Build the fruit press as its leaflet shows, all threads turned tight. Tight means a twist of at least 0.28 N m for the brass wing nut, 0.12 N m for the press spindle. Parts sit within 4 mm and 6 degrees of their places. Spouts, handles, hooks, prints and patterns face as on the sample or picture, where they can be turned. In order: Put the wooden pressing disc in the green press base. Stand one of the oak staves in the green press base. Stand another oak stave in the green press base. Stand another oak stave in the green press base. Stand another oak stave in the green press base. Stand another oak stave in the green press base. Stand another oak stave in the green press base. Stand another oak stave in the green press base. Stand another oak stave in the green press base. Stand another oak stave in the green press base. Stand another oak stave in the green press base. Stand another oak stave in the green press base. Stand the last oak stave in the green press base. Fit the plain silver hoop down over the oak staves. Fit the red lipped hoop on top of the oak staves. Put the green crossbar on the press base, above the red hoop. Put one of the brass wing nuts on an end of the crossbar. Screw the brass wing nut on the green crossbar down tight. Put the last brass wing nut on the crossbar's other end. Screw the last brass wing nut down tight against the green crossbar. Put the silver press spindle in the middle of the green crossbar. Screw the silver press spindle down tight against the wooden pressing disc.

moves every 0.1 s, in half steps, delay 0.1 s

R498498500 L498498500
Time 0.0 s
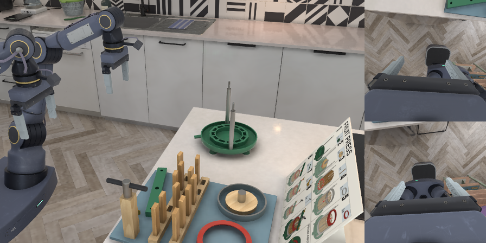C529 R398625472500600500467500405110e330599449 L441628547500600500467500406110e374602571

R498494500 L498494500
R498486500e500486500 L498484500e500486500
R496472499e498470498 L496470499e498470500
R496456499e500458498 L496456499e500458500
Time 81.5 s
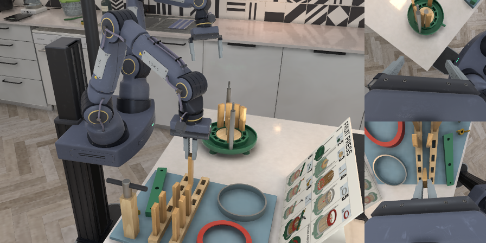C529 R505656480500600500403499525010e451570529 L524630620510591461403500475110e447567675

R591488568500494500500
R589488565501494499500
R586488568501492499500
R586488570501492499500
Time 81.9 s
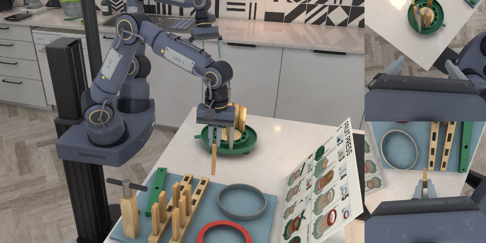C529 R524654493500600500402500520010e461574535 L524630620510591461403500475110e447567676

R583488576500492500500
R578488577500492500500
R571488584501492499500
R567488588500492497500
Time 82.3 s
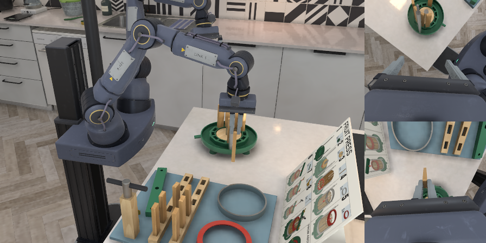C529 R541652509499600500401499514010e471580541 L524630620510591461403500475110e447567676

R555488596500492497500
R545488603500492500500
R528488606500492500500
R517492602500494500500e508512550
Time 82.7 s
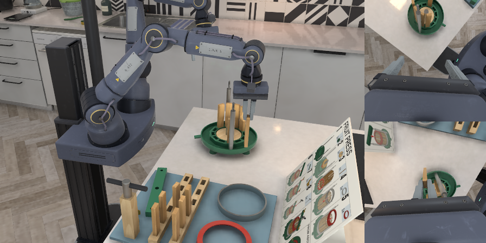C529 R554650528500600500400500509010e478585548 L524630621510591461403500475110e447567676

R508498596501494499500e504508548
R506506588
R504514571
R503522558
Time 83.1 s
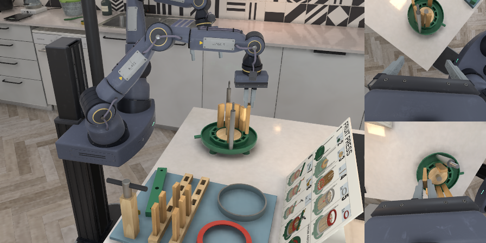C529 R557649549500600500400500505010e479587558 L524630621510591461403500475110e447567676

R500522541
R499516528
R498508513
R497502503
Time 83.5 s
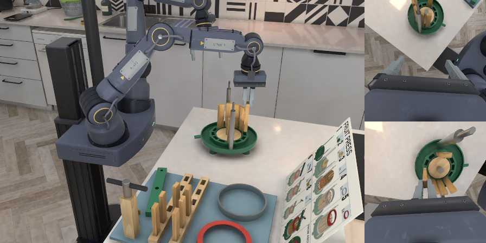C529 R557654558500600501400500505010e479588563 L524630621510591461403500475110e447567676

hold
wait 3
R496498496
hold
hold
